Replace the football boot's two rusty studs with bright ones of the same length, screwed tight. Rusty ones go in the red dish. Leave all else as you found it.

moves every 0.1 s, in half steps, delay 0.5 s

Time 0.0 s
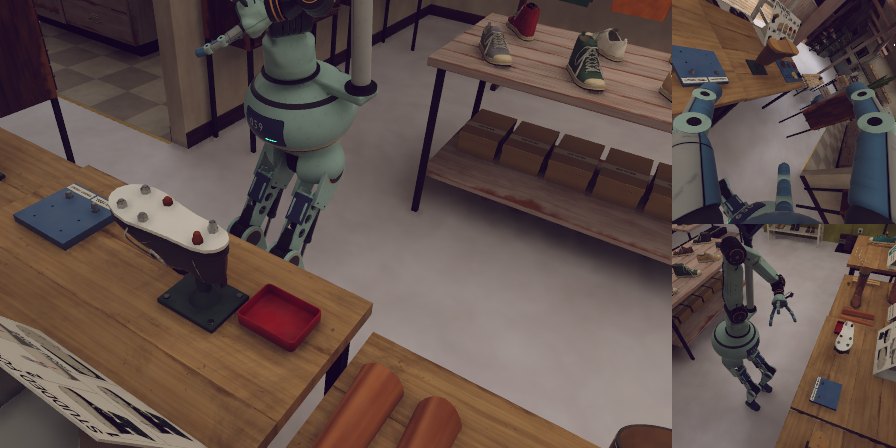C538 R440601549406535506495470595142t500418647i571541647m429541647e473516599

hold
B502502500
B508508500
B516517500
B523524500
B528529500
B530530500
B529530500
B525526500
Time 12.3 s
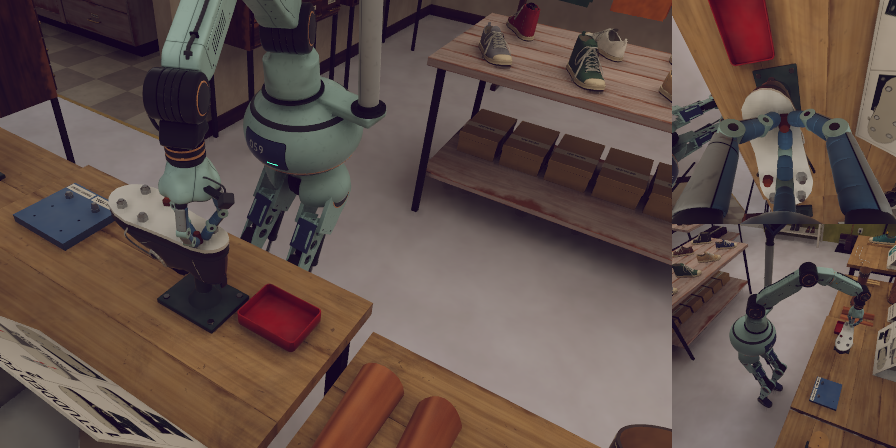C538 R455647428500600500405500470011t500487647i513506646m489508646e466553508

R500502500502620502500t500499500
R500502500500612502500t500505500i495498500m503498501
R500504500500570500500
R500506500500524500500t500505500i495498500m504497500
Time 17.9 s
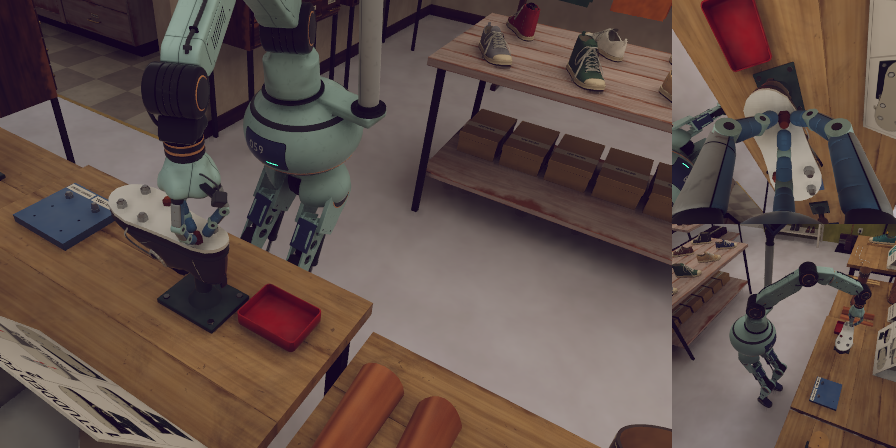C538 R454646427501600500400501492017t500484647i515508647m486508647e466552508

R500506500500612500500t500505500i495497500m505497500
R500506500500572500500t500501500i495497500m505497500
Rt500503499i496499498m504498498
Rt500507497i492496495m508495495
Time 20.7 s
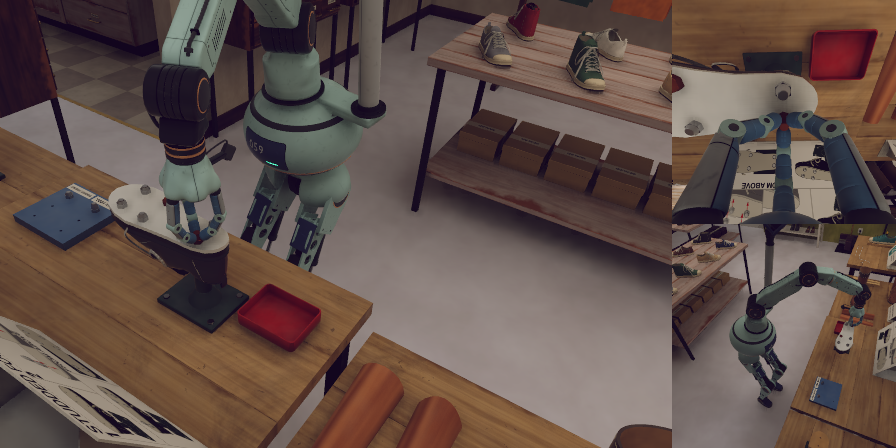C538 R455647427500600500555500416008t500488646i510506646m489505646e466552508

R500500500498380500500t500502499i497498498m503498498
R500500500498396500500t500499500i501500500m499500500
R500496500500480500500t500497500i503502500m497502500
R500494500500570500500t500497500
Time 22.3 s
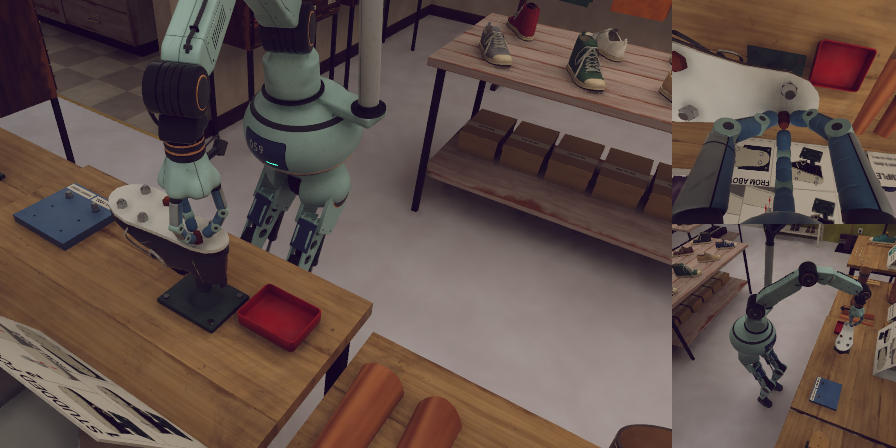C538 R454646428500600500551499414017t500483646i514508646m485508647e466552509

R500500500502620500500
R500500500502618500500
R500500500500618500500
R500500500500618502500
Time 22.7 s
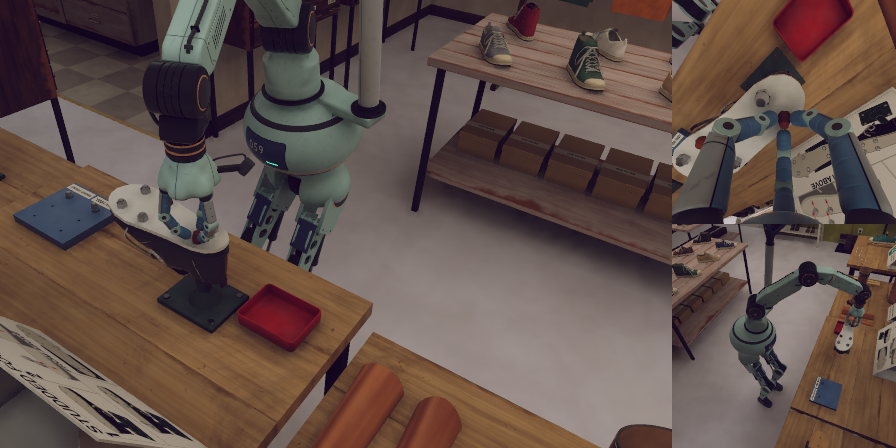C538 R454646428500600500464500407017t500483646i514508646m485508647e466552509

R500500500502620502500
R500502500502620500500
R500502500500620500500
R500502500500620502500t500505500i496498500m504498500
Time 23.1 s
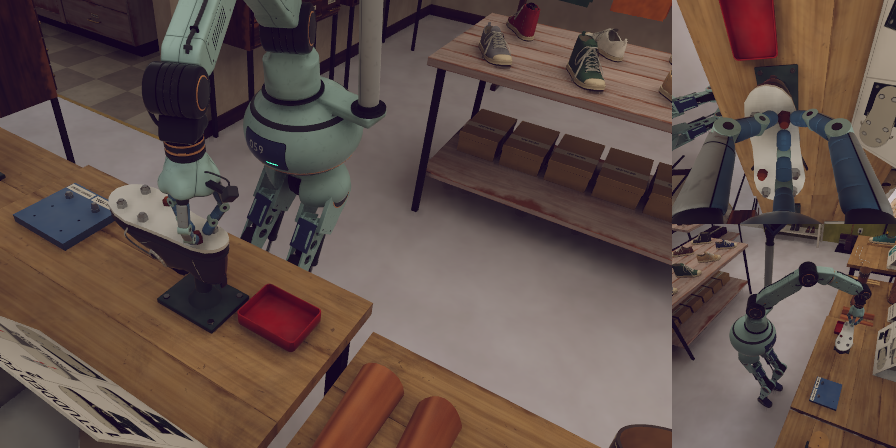C538 R455646428501600500405501470017t500483646i514508646m485508647e466552508

R500504500500618502500
R500506500500612500500t500505500i496498500m504498500
R500504500500570500500t500501500i496497500m505497500
R500502500502526500500t500502499i497498499m503498499
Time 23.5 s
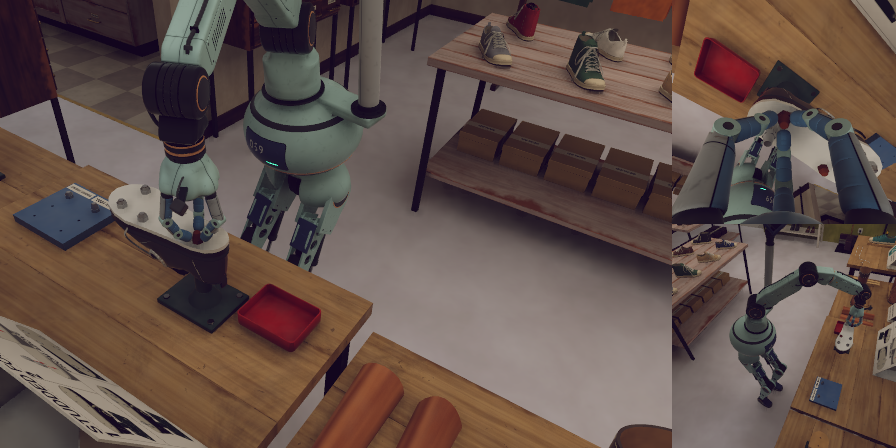C538 R455646428501600500417500555017t500483646i514508646m485508647e466552508

Rt500506497i492496496m507495496
R500502500500500500500t500510495i488495493m511493493
R500502500t500511495i487494492m511492492
Rt500510495
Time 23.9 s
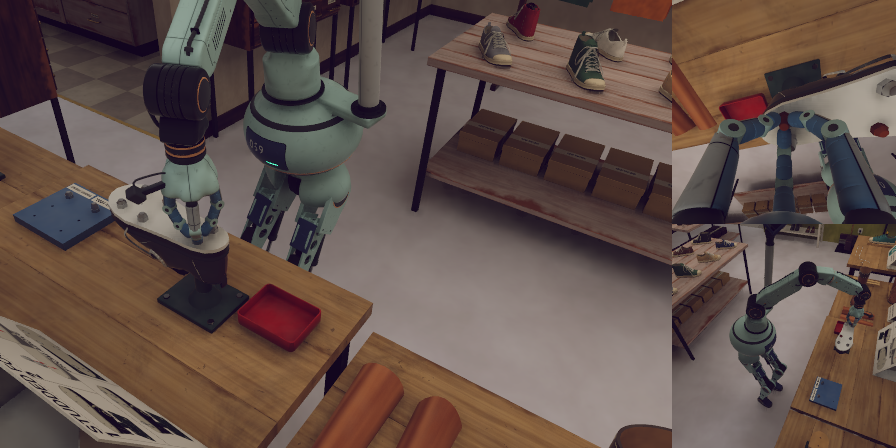C538 R455646427500600499484501599011t500487647i512507647m489507647e466552508

R500502500500490500500i488495493
R500502500500450500500
R500500500500406500500
R500500500500384500500
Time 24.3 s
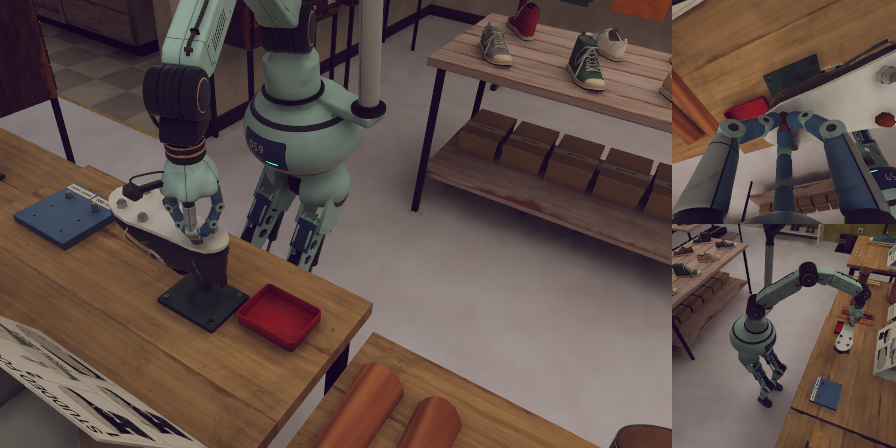C538 R454647428500600500489500599008t500487646i511506647m490506647e466552508

R500500500498382498500i490493494m512494493
R500500502498382498500
R500500502500380500500i491491494m513495493
R500500500500380500500
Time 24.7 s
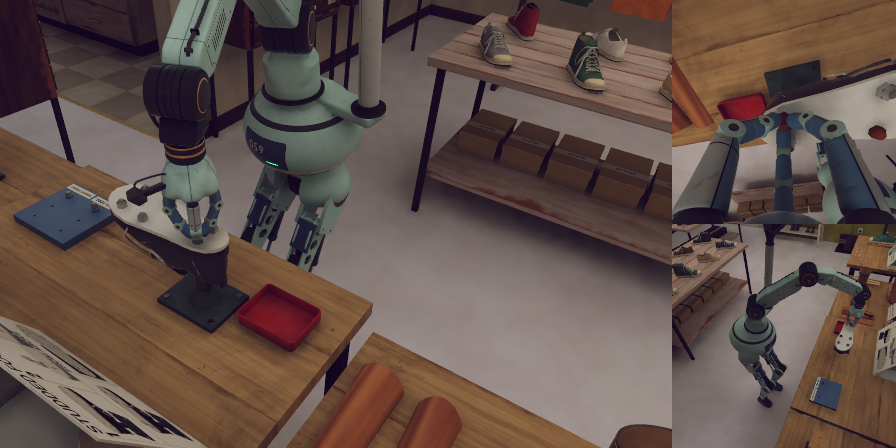C538 R454647427500600500464500593008t500488646i510507646m489505646e466552508

R500500500500378500500
R500500502498378498500
R500500502498380498500
R500500500500382500500
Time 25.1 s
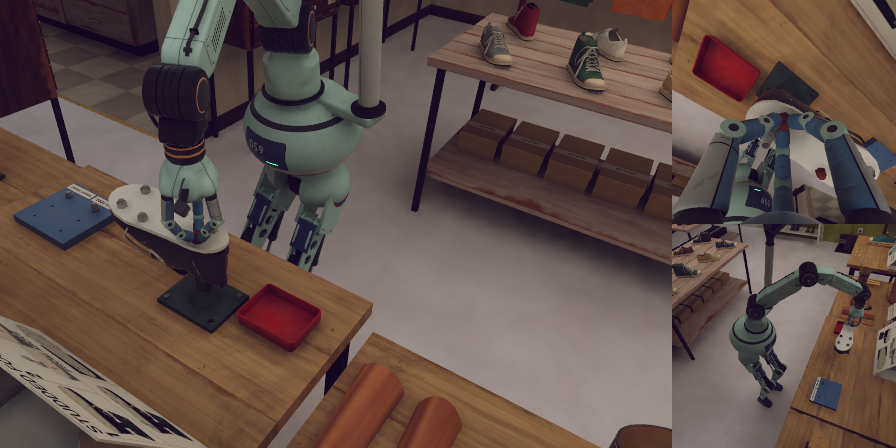C538 R454647427500600500405501532008t500488646i509507646m489505646e466552508

R500500500500382500500
R500500500500380500500
R500500500498378500500
R500500500498380498500i491491493m513496493
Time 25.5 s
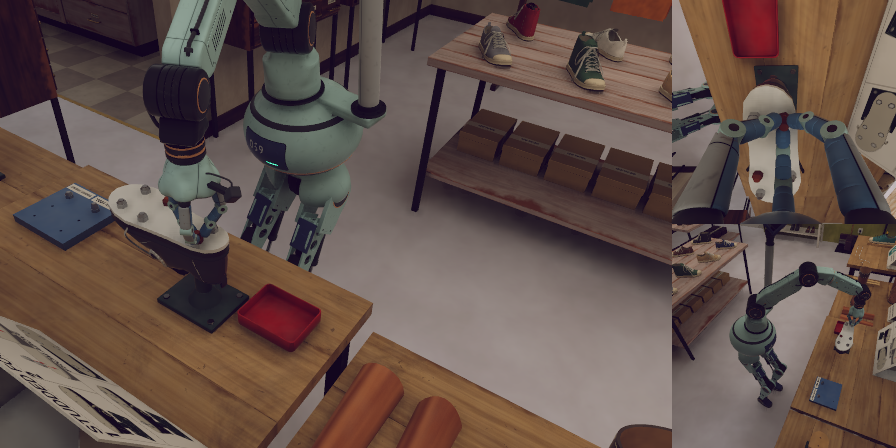C538 R454647427501600500417500445008t500488646i510507646m489505646e466552508

R500500500500380498500
R500500500500380500500
R500500500498380500500
R500500500498378500500
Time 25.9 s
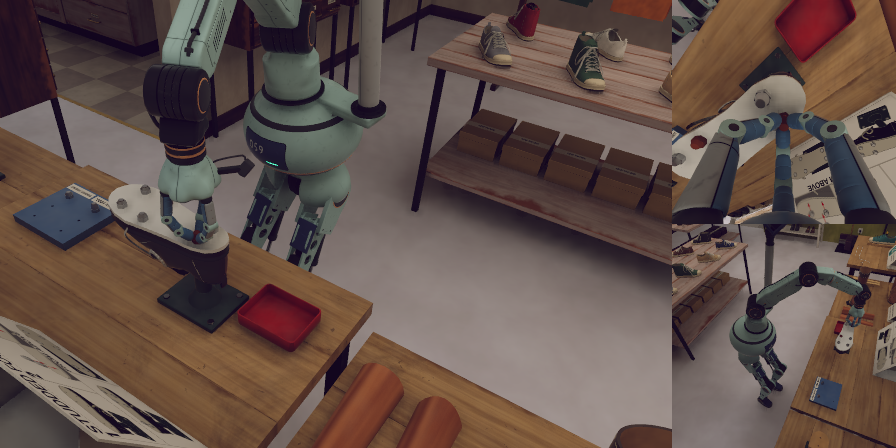C538 R455647427500600500490500400008t500488646i510507646m489505646e466552508

R500500500500380500500i491491494
R500500500500380500500
R500500500498380500500t500507497i494493496m510497495
R500500500498380500500t500502499i498498499m503499499
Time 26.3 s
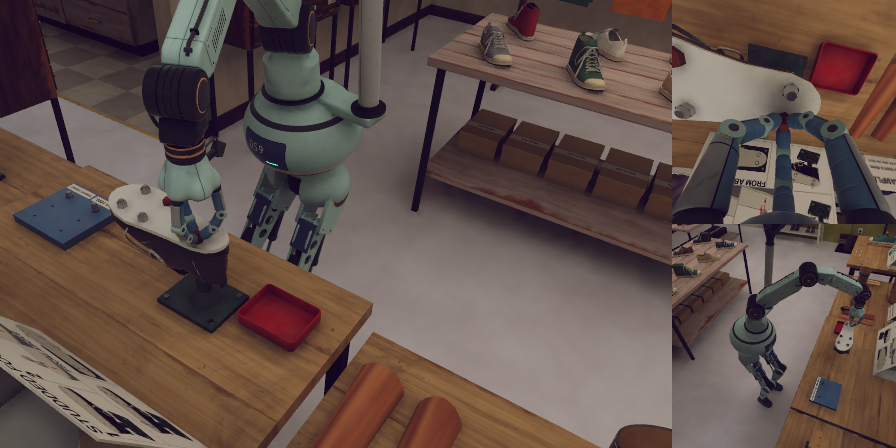C538 R455647428500600500571500430008t500488646i510507646m489505646e466552508

R500500500500396500500t500499500i501501500m499500500
R500496500500478500500t500497500i503502500m497501500
R500494500500568500500t500497500m498502500
R500496500500612500500
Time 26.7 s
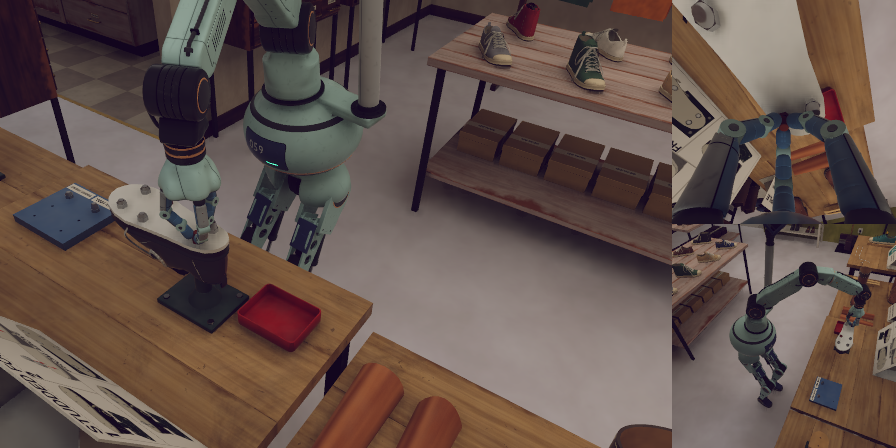C538 R454647428500600500599500513008t500488646i510506646m489505646e466552508

R500498500502620500500
R500500500502620500500t500499500i501500500m499501500
R500500500502620500500t500499500i501500500
R500500500500620500500
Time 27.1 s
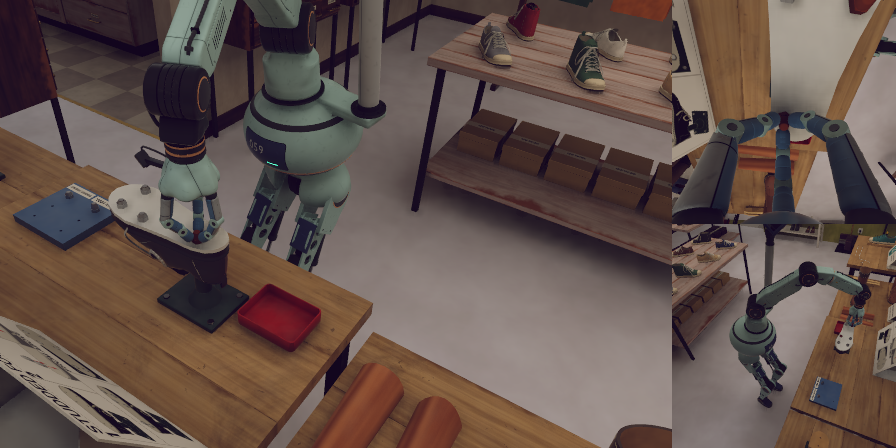C538 R454646427500600500587500550013t500486646i512508646m487506646e466552508

R500500500500620500500m500501500
R500500500502620500500i501500500
R500500500502618500500
R500502500502620502500
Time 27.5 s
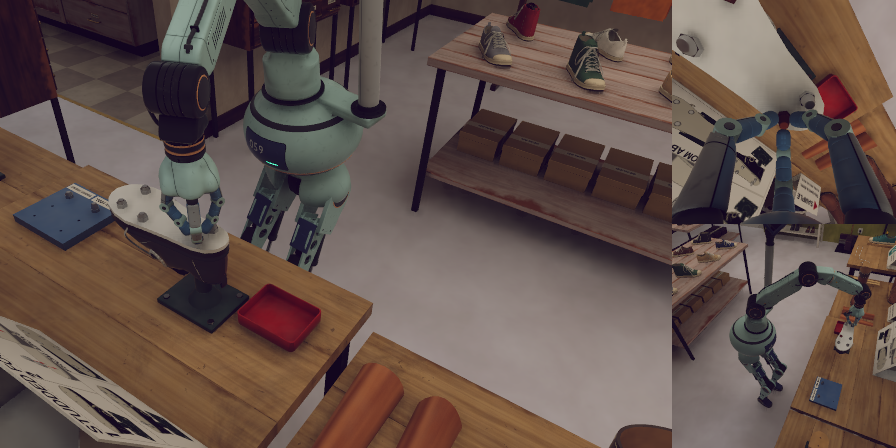C538 R454646428500600500593500464016t500484646i513508646m486507646e466552509

R500500500500620502500
R500500500500618500500
R500500500500620500500
R500500500502620500500
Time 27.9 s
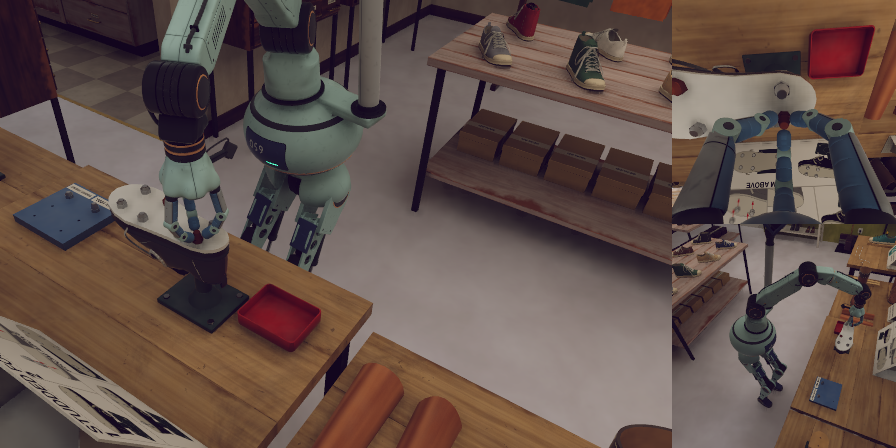C538 R454646428501600500520500402017t500483646i514508646m486508646e466552509

R500500500502620500500
R500500500500620500500
R500500500500618502500
R500500500500620502500
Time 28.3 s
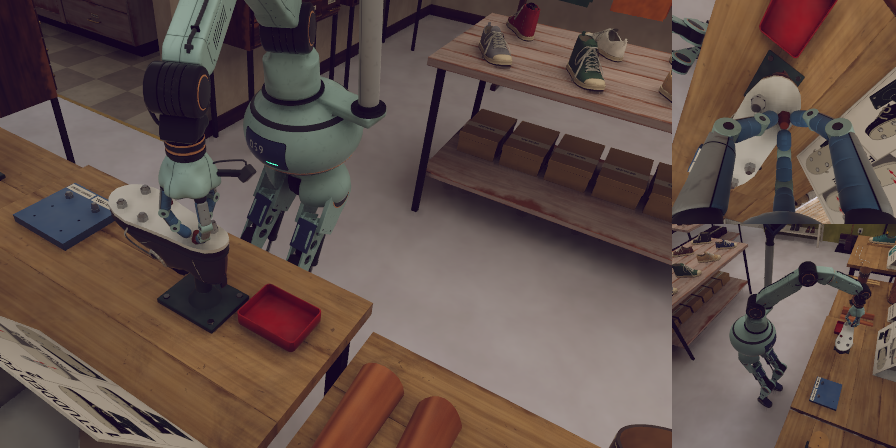C538 R455646428500600500445500417017t500483646i515508646m486508646e466552509

R500500500500622500500
R500500500500620500500
R500502500502620500500t500505500i497498500m504497500
R500506500502618500500
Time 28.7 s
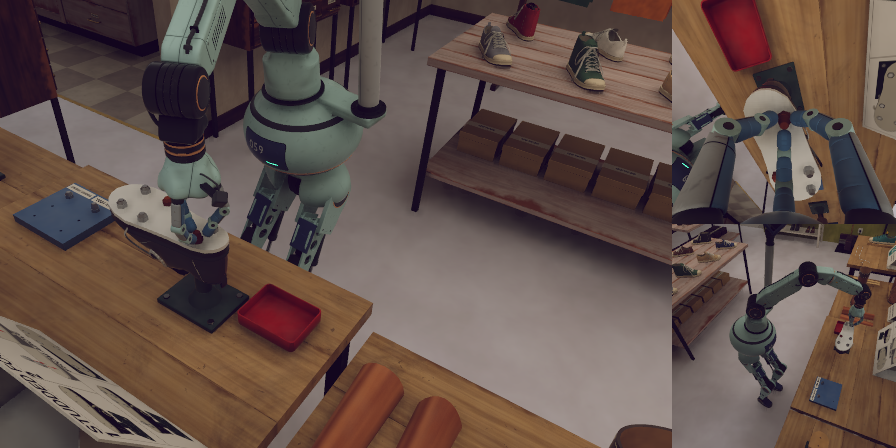C538 R455646428501600500400501491017t500483646i515508646m486508646e466552508

R500506500502610500500t500505500i497498500m504497500
R500504500500570502500t500499500i496498500m505498500
Rt500502499i498499499m502499499
Rt500506497i494497497m506496496
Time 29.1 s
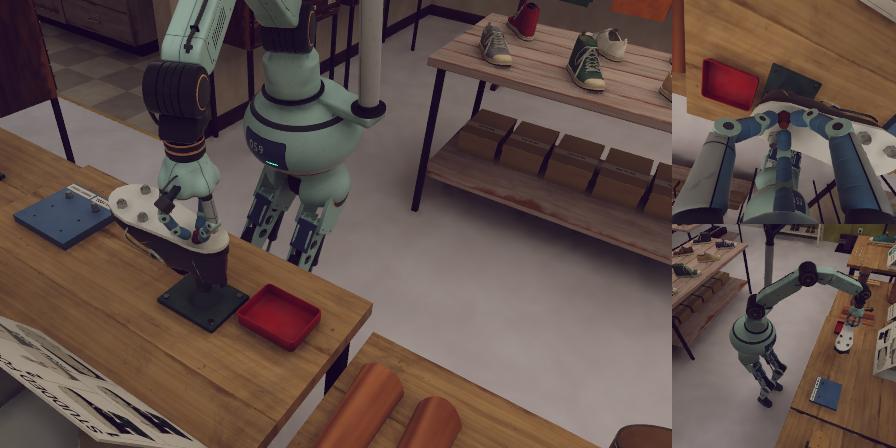C538 R454646428500600500431500573017t500484646i515508646m486508646e466552509

Rt500510495i490495494m510493493
Rt500511495i489494494m512493493
hold
R498500500500474498500
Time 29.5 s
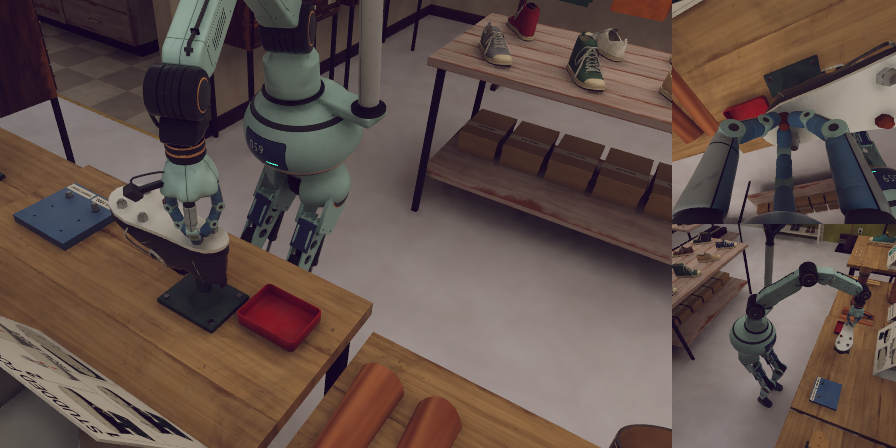C538 R455646427500600500489500599011t500486647i512506647m489506647e466552508

R498500500500426498500m511492493
R500500500500392500500
R500500500498382500500
R500500500498382500500
R500500500498380500500
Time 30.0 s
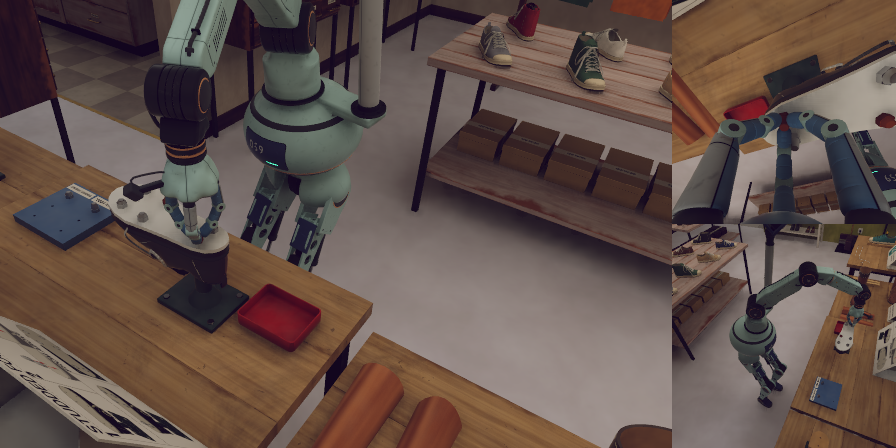C538 R455647427500600500486500599008t500488646i511506646m490506646e466552508

R500500500500380500500
R500500500500380498500
R500500500500380498500
R500500500498382500500
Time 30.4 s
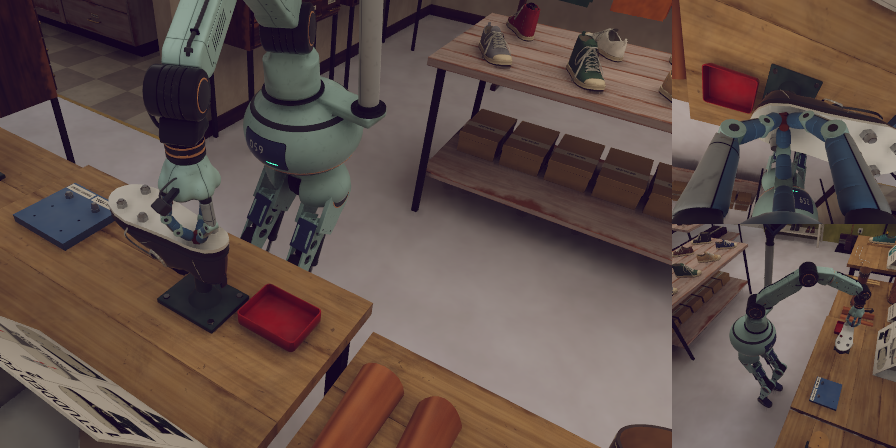C538 R454647427500600500420500561008t500488646i510506646m489505646e466552508

R500500500498382500500
R500500500500380500500
R500500500500380500500
R500500500500382498500
